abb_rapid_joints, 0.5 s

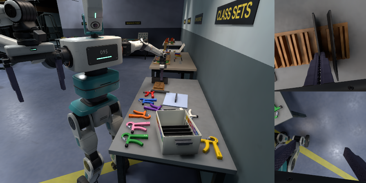R joints 15 117 11 121 -54 97 -147, 291 -369 386, 0 0 -100, 0 -100 0, 128. L joints 88 112 -129 43 -57 64 -46, -11 805 64, 0 0 -100, -52 85 0, 3. Torso joints 388. Base. Camera 889 -494 606, -64 65 -40, 72 70 -1
T_ROB_R: MoveAbsJ [14.6,117.1,10.7,121.3,-53.6,96.8,-147.3], vmax, fine, tool0;
T_ROB_R: g_MoveTo 128.0;
T_ROB_L: MoveAbsJ [87.6,112.4,-129.1,42.9,-56.5,64.2,-46.1], vmax, fine, tool0;
T_ROB_L: g_MoveTo 2.8;
Set_torso [387.8];
Set_base [0.0,0.0,0.0];

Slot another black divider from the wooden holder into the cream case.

T_ROB_R: MoveAbsJ [14.7,117.1,10.7,121.3,-53.6,96.9,-147.4], vmax, fine, tool0;
T_ROB_L: MoveAbsJ [70.8,120.6,-105.9,58.2,-63.0,68.7,-41.6], vmax, fine, tool0;
T_ROB_L: g_MoveTo 0.0;
Set_base [-0.1,0.0,0.0];
